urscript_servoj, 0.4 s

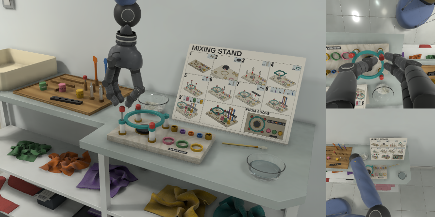R joints 114 57 -123 115 -71 9 37, 662 -368 145, -3 6 -100, -34 94 7, 15, tips 0 -19 177, 15 18 178, -15 19 178. Torso joints 742. Base. Camera 133 -1138 518, 62 68 -40, 75 -66 3
servoj([1.9857, 0.9861, -2.1436, 2.0153, -1.2400, 0.1620, 0.6417])
rq_move(229)
set_thumb([0.000, -0.019, 0.177])
set_index([0.015, 0.018, 0.178])
set_middle([-0.015, 0.019, 0.178])
set_torso([0.742])
set_base([0.000, 0.000, 0.0000])

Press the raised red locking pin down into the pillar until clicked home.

servoj([1.9859, 0.9674, -2.1270, 2.0424, -1.2459, 0.1662, 0.6878])
set_thumb([0.000, -0.020, 0.177])
set_index([0.015, 0.019, 0.178])
set_base([0.000, 0.000, 0.0003])
